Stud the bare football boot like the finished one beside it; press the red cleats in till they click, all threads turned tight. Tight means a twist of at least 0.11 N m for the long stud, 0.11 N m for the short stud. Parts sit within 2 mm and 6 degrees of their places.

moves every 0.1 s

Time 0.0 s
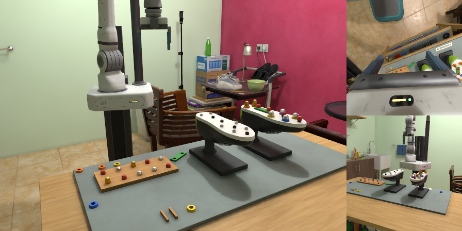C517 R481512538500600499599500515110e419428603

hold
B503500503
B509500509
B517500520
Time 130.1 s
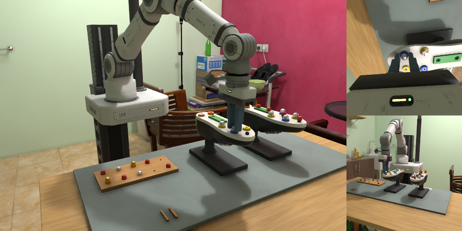C517 R546563431500600500448500585021e490466495

R500499500500446499500
R500500500500447499500
R500499500500451499500
R499499500500469500500
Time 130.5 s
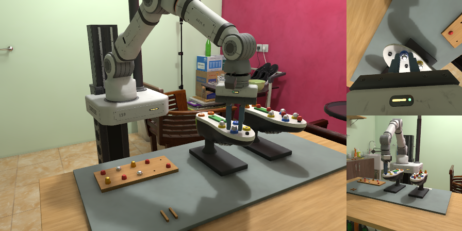C517 R546563431500600501403500523021e490466495

R500500500500488500500
hold
R500500500500501500478
hold
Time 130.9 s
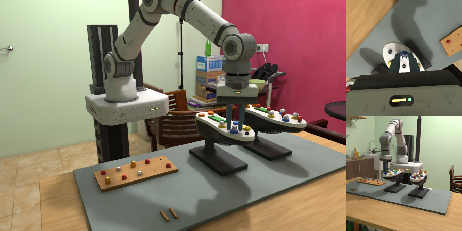C517 R546563431500600501401500513021e490466495

hold
hold
hold
hold
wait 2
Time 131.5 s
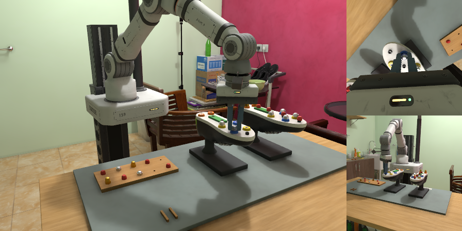C517 R546563431500600501401500514014e490467495

R500499500499522500500
R500499500499544500500
R500499500500553501500
R500499500500553501500
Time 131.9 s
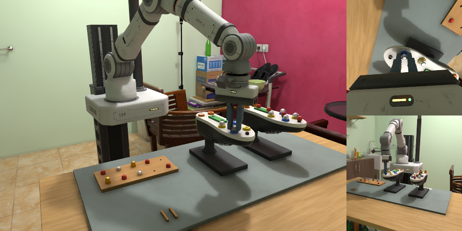C517 R546563431500600500421500562014e490466495

R500499500500553501500
R500499500500554501500
R500499500500554501500
R500499500500553500500
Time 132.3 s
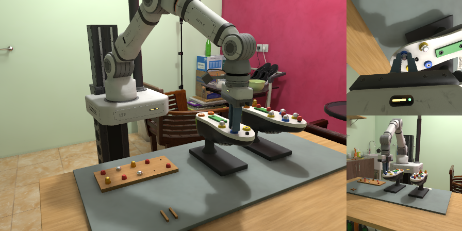C517 R546563431500600500490500599014e490466495

R500499500500553500500
R500499500500554501500
R500499499500554501500
R500499499500553501500
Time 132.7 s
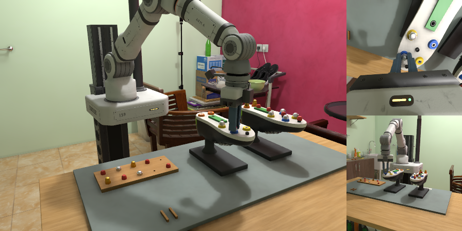C517 R546563432500600500565500576014e490466495

R500499499500553501500
R500499499500554501500
R500499499499554501500
R500499499499553501500
